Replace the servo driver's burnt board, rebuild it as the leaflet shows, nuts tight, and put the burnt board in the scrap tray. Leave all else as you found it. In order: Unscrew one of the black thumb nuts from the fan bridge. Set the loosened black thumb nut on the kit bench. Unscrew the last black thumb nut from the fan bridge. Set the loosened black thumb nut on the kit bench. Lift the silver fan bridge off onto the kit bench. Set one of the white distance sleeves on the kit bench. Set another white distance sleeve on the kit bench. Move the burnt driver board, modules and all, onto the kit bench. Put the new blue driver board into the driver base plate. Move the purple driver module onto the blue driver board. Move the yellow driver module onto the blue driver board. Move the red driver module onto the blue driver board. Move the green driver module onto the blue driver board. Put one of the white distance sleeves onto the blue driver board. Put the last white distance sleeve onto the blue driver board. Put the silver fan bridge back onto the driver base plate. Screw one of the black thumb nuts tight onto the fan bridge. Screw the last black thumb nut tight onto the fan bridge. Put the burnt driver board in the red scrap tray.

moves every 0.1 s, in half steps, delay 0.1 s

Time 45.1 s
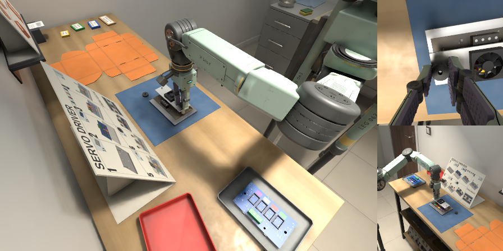C551 R497622373500600499434500575023e555564304

R500500500500392500500e500500500
R500500500500394500500e500504498
R500500500500394500500
R500500500500402502500
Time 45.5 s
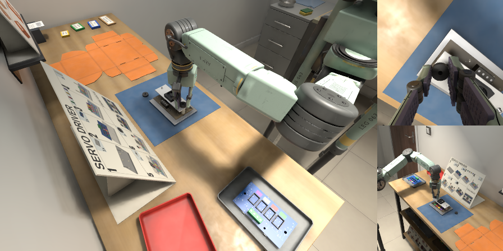C551 R497622374500600499400500503023e555561305

R500500500500440502500
R500500500500478500500
hold
hold
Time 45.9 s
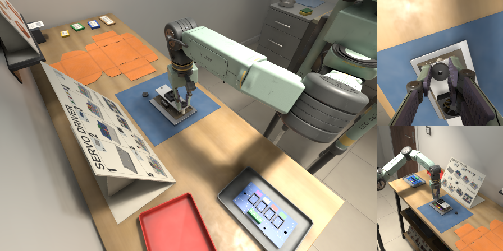C551 R497622374500600499406500467023e556559306

R500500500500502500510
R500500500500510500500
R500500500500546500500
R500500500500584500500e492532490
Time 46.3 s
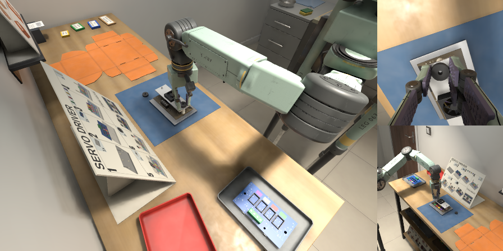C551 R497622374500600499405500470028e556559305

R500502500500602500500
R500502500500608500500
R500500500500610500500
R500500500498608500500
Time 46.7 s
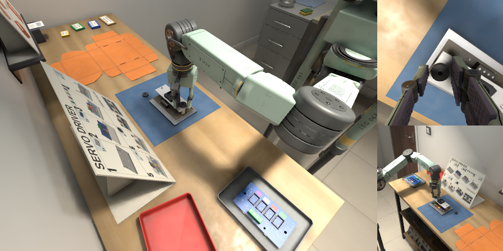C551 R497622374499600500408500540033e554566304

R500500500500608500500
R500500500500612500500e492532496
R500500500500608500500
R500500500498608500500
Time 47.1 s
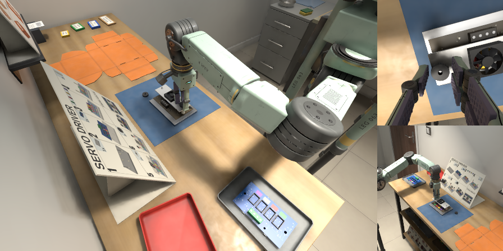C551 R497622373499600500477500597033e552573303

R500500500498610500500
R500500500500610500500e498506500
R500502500500606500500e502494500
R500500500498608500500
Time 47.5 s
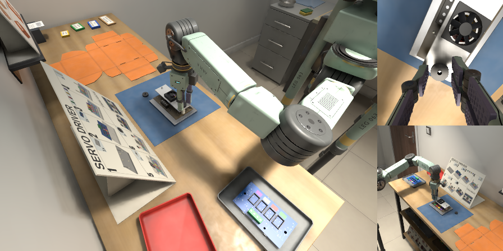C551 R497622373499600500555501583033e552575303

R500500500500610500500
R498500500500608498500e502494500
R500500500498610500500
R500498500500608500500
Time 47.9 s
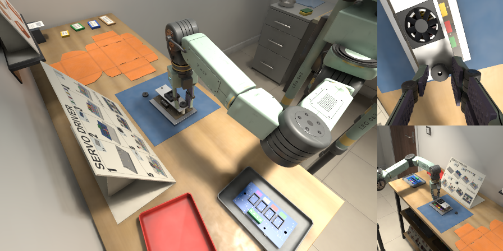C551 R497622373500600499599501516033e552575303

R500500500500610498500e498506500
R500502500498610500500e504486500
R500500502500610500500
R500500500500608500500
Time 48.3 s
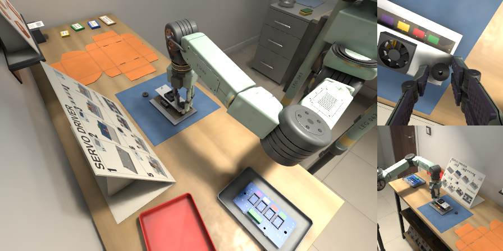C551 R497622374499600499578500438033e551575303

R500500500500610500500e500498500
R500500500498608500500e504482500
R502500500498606500500
R500502500500608498500
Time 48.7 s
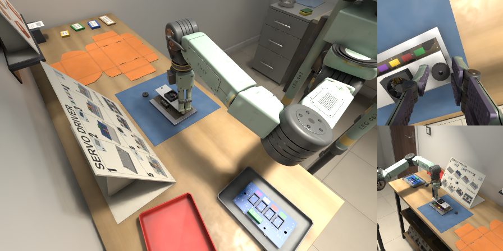C551 R497622374499600499508499400033e552575303

R500500500500610498500
R500498500500602500500
R500500500500564500500
R500502500500522500500
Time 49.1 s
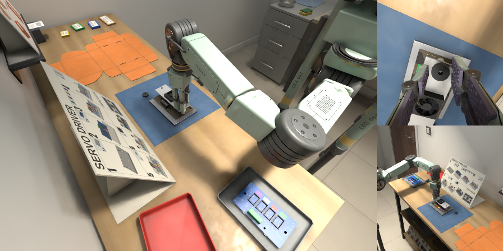C551 R497622374500600500441500419033e551579303

hold
hold
R500500500498496500487
R500500500498488500500
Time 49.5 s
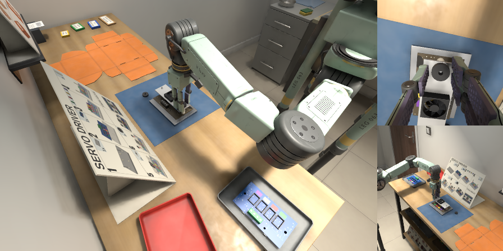C551 R497622374500600500434500425033e550580303

R500500500500454500500
R500498500502416500500
R500498500500398500500
R500498500500394500500
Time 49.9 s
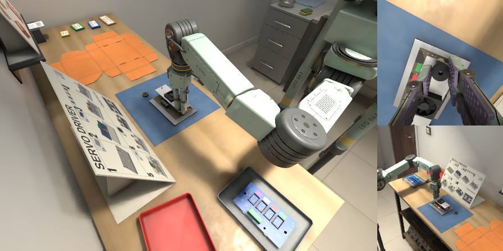C551 R497622374500600500464499407024e551577303

R500498500500390502496
R500498500500392502500
R500498500502390500500
R500498500502392500500
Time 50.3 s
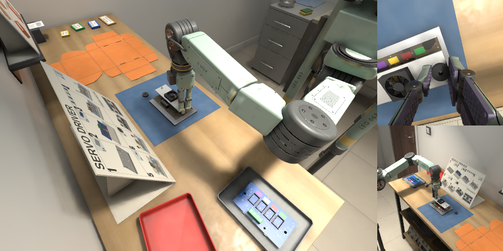C551 R497622374499600499543499410023e552572303

R502498500500392502500
R502498500500390502500
R502498500502390500500
R502498500502390500500
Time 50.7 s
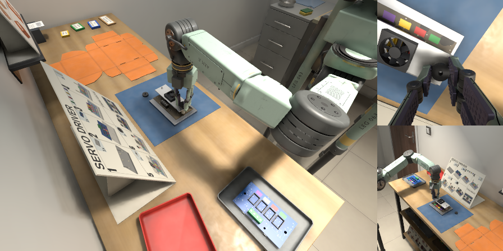C551 R497622374499600499595500469023e554566304

R502498500500392500500e502494502
R502498500500392500500e500502500
R502498500500392502500e502496500
R500498502500390502500e500502498
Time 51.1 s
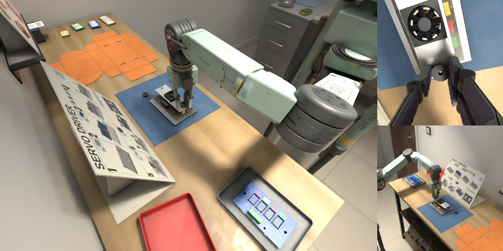C551 R497622373500600499581501558023e555563304

R500498502500394500500
R500498502502392500500e502498500
R500498500500392502500e500508496
R500498500500390502500
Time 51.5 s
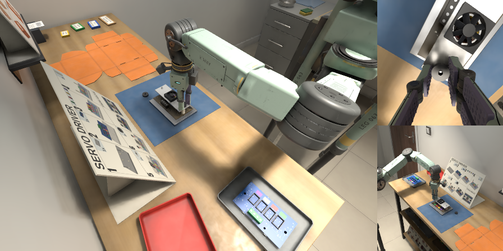C551 R497622373500600499524501597023e555563304

R500498502500392502500e500502498
R500498502500392502500
R500498502502392500500e502494502
R500498500502390500500e500508496
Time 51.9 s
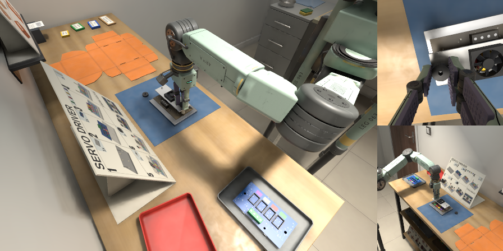C551 R497622373499600499445501583023e555563304

R500498500502392502500
R500498500500390502500e504488502
R500498500500390500500e498504500
R500498500500398500500
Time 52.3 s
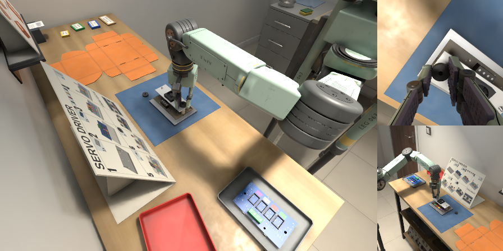C551 R497622374499600499401500516023e556562304

R500498500500438500500
hold
R500498500500496500500
hold
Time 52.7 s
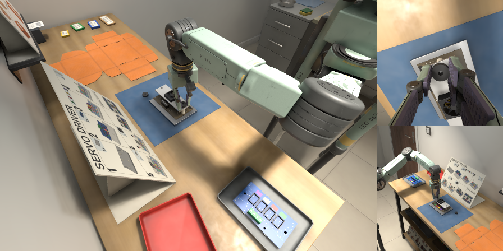C551 R497622374500600499405500468023e556561305

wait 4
R500496500
hold
hold
R500496500500502500510
R500496500500512500500e498510496
R500496500500548500500
